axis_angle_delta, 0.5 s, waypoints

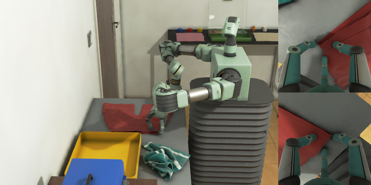R 320 -126 821, 9 1 -100, -100 4 -9, 53, tips 0 -35 147, 30 17 147, -30 17 147. L 403 150 821, 8 0 -100, 99 -13 8, 53, tips 0 34 146, 30 -17 147, -30 -17 147. Base. Camera 342 1838 1891, 8 -89 -45, -100 -8 -2

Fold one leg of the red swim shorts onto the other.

right position: 0.0 0.0 -0.6; gripper: 5.3; thumb: 0.0 -0.1 0.0; index: 0.0 0.0 0.0; middle: 0.0 0.0 0.0
left position: 0.1 0.0 -0.5; gripper: 5.3; thumb: 0.0 0.0 0.0; index: 0.0 0.0 0.0; middle: 0.0 0.0 0.0
base: -0.1 0.0 0.0
